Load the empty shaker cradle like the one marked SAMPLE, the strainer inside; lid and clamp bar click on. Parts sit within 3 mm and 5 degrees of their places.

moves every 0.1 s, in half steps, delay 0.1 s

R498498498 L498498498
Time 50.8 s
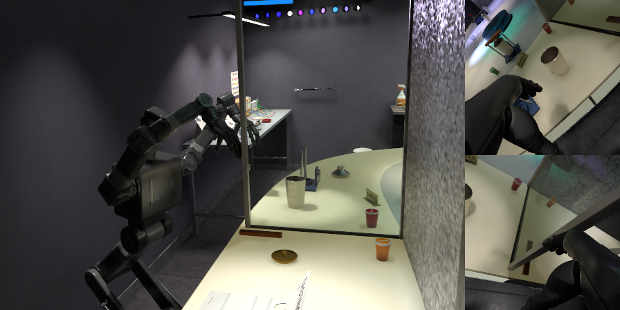C514 R496598648500600500583500445096t515488623i521606624m504606625r487607622l472604602e421576608 L514605734500600500417500555096t515512623i521394624m504394625r487393622l472396602e472600809

R488504490
R475510477
R456520458
R437526440
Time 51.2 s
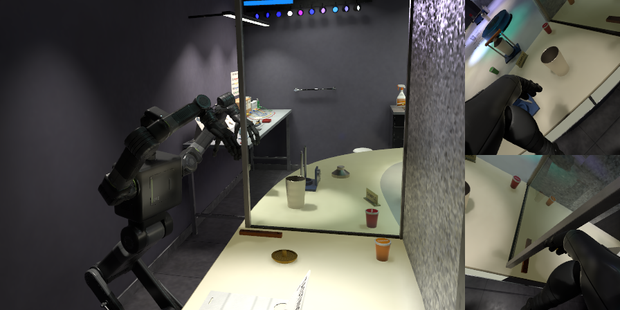C514 R493600646500600500583500445096t515488623i521606624m504606625r487607622l472604602e420576606 L514605734500600500417500555096t515512623i521394624m504394625r487393622l472396602e472600809

R429534427
R432538423500498500500
R450542418500494500500
R472544415500492502500
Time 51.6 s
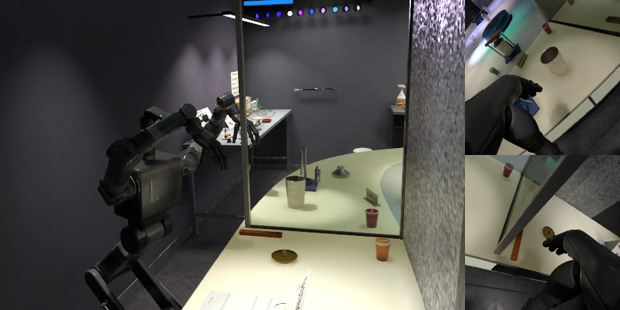C514 R479607631501600500584499446096t515488623i521606624m504606625r487607622l472604602e408582591 L513605734500600500417500555096t515512623i521394624m504394625r487393622l472396602e472600809

R502546413500488502500
R530544415500484502500
R555540419500480500500e494544473
R570536425500480500500
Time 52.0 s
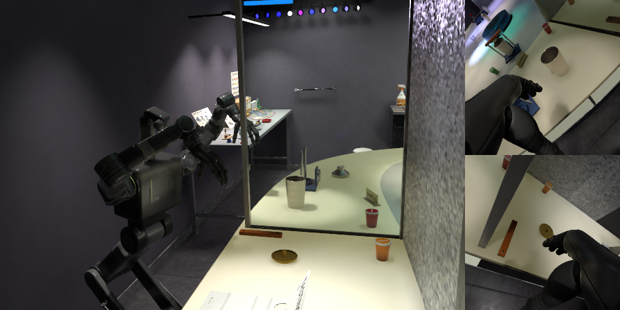C514 R481616615500600500589500454096t515488623i521606624m504606625r487607622l472604602e400593580 L513605734500600500417500555096t515512623i521394624m504394625r487393622l472396602e472601809

R575532433500482498500 L500498498
R576532439500486498500
R565526448500488498500
R549520459500488500500
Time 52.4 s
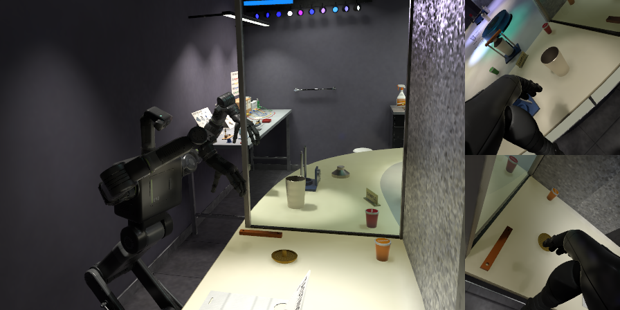C514 R496623601500600500594500465096t515488623i521606624m504606625r487607622l472604602e404600578 L514605734500600500417500555096t515512623i521394624m504394625r487393622l472396602e472601809

R529512474500492498500
hold
hold
hold
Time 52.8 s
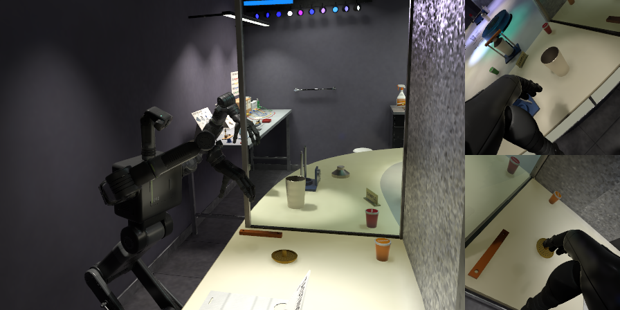C514 R502626597500600500595500469096t515488623i521606624m504606625r487607622l472604602e408603578 L514605734500600500417500555096t515512623i521394624m504394625r487393622l472396602e472601809

hold
R500498498
hold
B503504495
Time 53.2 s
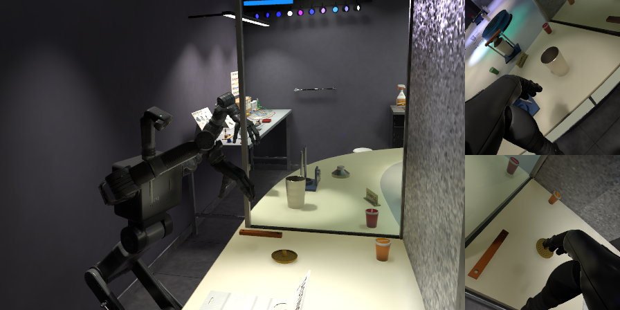C514 R502626597500600500595500469096t515488623i521606624m504606625r487607622l472604602e408603578 L514605734500600500417500555096t515512623i521394624m504394625r487393622l472396602e472601809

B511513483
B521525466
B529535452
B535542444
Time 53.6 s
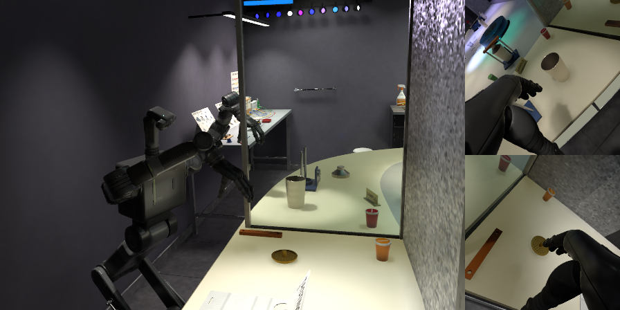C514 R502625593501600500593499463096t515488623i521606624m504606625r487607622l472604602e408603580 L522604729501600500420501561096t515512623i521394624m504394625r487393622l472396602e483601807

B537543442
B534539447
R490496495500500500500 B527531457
B517520472
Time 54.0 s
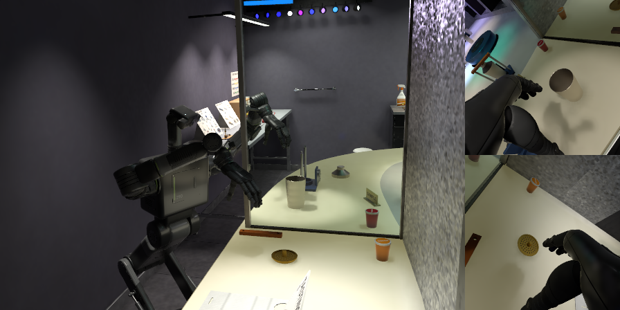C514 R508626584500600500586500449096t515488623i521606624m504606625r487607622l472604602e411603585 L550606715499600500431500572096t515512623i521394624m504394625r487393622l472396602e521601798

hold
hold
R492496506
hold
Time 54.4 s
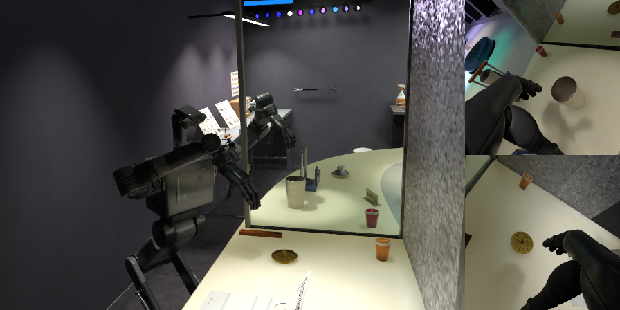C514 R506625581500600500584500446096t515488623i521606624m504606625r487607622l472604602e411603586 L552605710500600500434500575096t515512623i521394624m504394625r487393622l472396602e532600794

hold
hold
hold
hold
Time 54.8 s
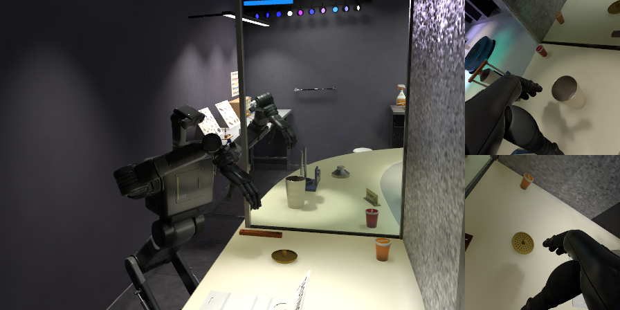C514 R507626581500600500584500446096t515488623i521606624m504606625r487607622l472604602e412603587 L554606711500600500433500575096t515512623i521394624m504394625r487393622l472396602e532601794

hold
hold
hold
hold
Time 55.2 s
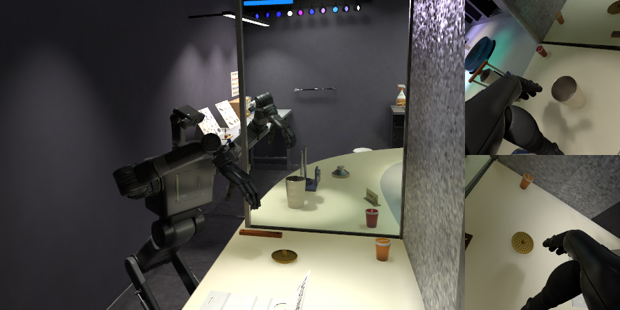C514 R507626581500600500584500446096t515488623i521606624m504606625r487607622l472604602e412603587 L553605711500600500433500575096t515512623i521394624m504394625r487393622l472396602e532601794

Li501500500r500513502l500503502
Li502500500m501500500r501546492l502524507
Li502500500m502500500r502561468l506556494
Lr502549450l507561465
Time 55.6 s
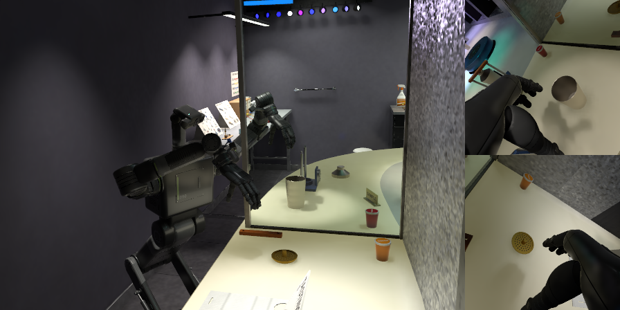C514 R507626581500600500584500446096t515488623i521606624m504606625r487607622l472604602e412603587 L553605711500600500433500575096t515512623i522395624m505394625r488426619l473412608e532601794

Lr502521458l504537454
Ll501509465
Ll500499488
Lr500499495l501499495
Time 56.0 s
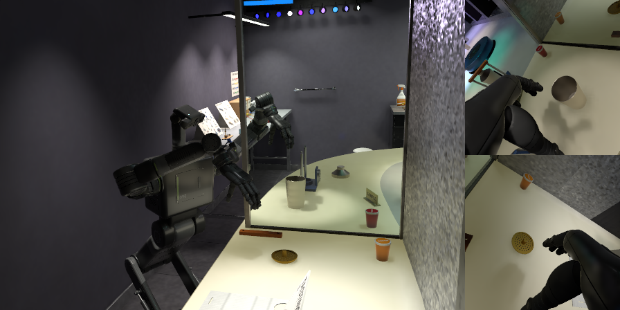C514 R507626581500600500584500446096t515488623i521606624m504606625r487607622l472604602e412603587 L553605711500600500433500575096t515512623i523394624m506394625r490461571l478462563e532601794

L502506490
L509518479
L518538460
L527552445
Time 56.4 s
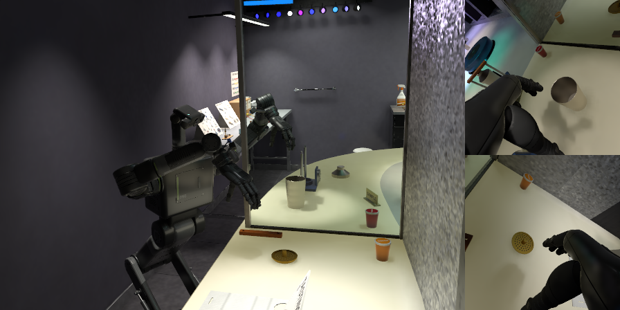C514 R507625581500600500584500446096t515488623i521606624m504606625r487607622l472604602e412603587 L555608708500600500433500575096t515512623i523394624m506394625r490460567l479461560e533601793

L532562437
L533564434
L533564434
L532562437
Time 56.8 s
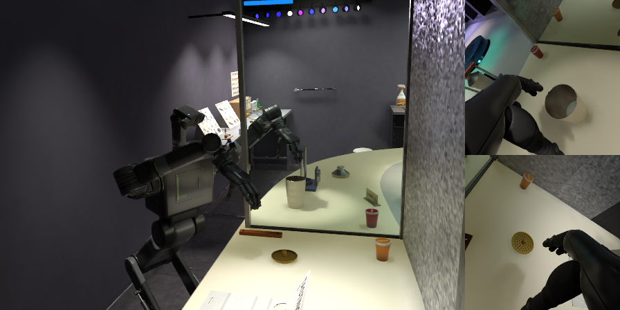C514 R507626581500600500584500446096t515488623i521606624m504606625r487607622l472604602e412603587 L562620696500600501433499575096t515512623i523394624m506394625r490460567l479461560e536598789

L525552446
L519536462
L510518478
L503506492
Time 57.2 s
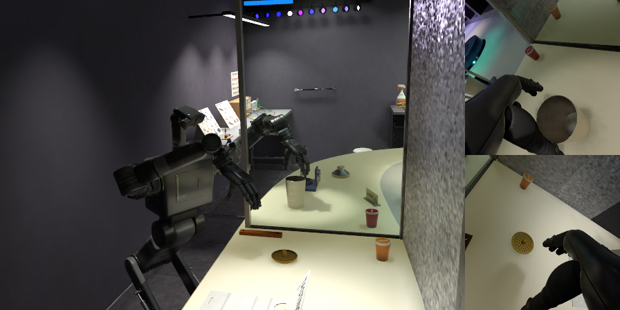C514 R507626581500600500584500446096t515488623i521606624m504606625r487607622l472604602e412603587 L567630686500600501434499575096t515512623i523394624m506394625r490460567l479461560e539593782

hold
hold
hold
hold
hold
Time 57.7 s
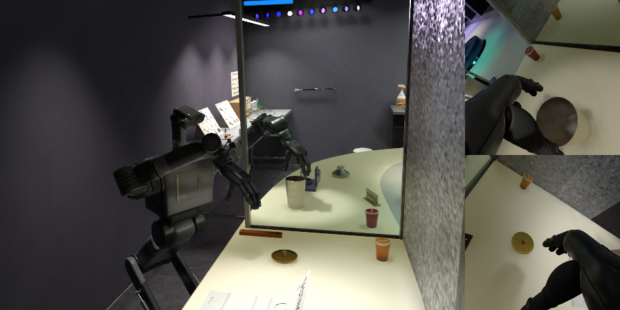C514 R507626581500600500584500446096t515488623i521606624m504606625r487607622l472604602e412603587 L567631685500600500433500575096t515512623i523394624m506394625r490460567l479461560e539593781

L494494500
hold
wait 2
L497516499
L497532499
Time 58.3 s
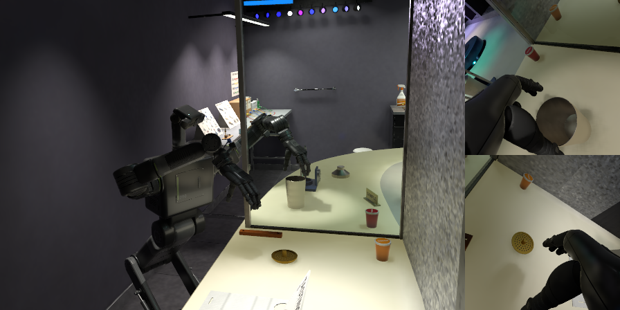C514 R507626581500600500584500446096t515488623i521606624m504606625r487607622l472604602e412603587 L567630685500600500433500575096t515512623i523394624m506394625r490460567l479461560e539593781

L498542501
L498536501
L498534501
L498528501
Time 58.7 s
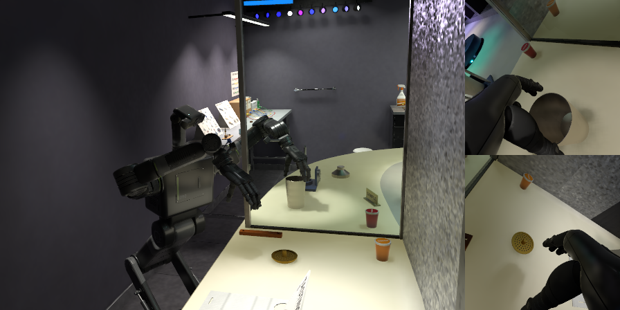C514 R507626581500600500584500446096t515488623i521606624m504606625r487607622l472604602e412603587 L567638685500600500434500575096t515512623i523394624m506394625r490460567l479461560e540596782

L496516500
hold
L497498499
hold
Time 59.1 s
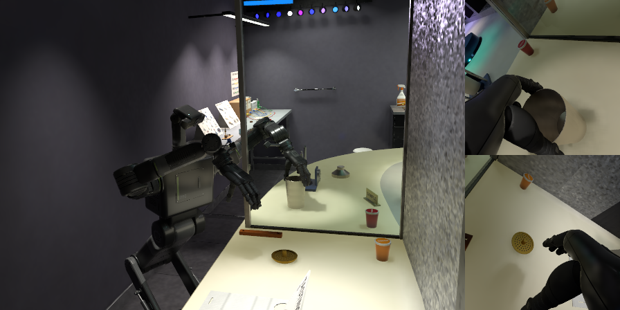C514 R507626581500600500584500446096t515488623i521606624m504606625r487607622l472604602e412603587 L567642685500600500433500575096t515512623i523394624m506394625r490460567l479461560e541598782

hold
Lt500495501i500509501m500506500
Lt500489501i500514501m500511500
Lt500489501i501514500m500512500
Lt500487500i501500500m500512500
